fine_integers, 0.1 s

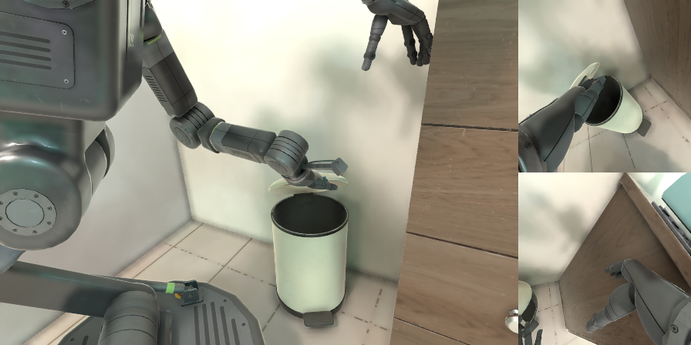R 609 108 809, 0 0 -100, 100 0 0, 96, tips 15 -12 123, 21 106 124, 4 106 125, -13 107 122, -28 104 102. L 435 127 471, 1 1 -100, -65 -76 -1, 30, tips 56 -104 75, 27 -144 96, 4 -153 102, -19 -147 96, -39 -120 89. Camera 182 -493 887, 18 89 -41, 97 -23 -8
60886,10795,80912,-22203,-22220,42,9600,1492,-1201,12307,2112,10563,12425,393,10631,12533,-1256,10666,12163,-2816,10434,10224,43451,12742,47144,-29377,10879,-97,2975,5575,-10370,7474,2657,-14356,9650,405,-15334,10185,-1886,-14651,9558,-3894,-12030,8861

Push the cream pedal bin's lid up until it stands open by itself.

60885,10790,80906,-22207,-22225,22,9600,1492,-1200,12307,2112,10562,12425,393,10631,12533,-1256,10666,12164,-2816,10434,10224,44273,16209,51221,-29381,10840,-63,2948,5589,-10412,7486,2676,-14392,9670,394,-15366,10148,-1966,-14754,9387,-3961,-12285,8514
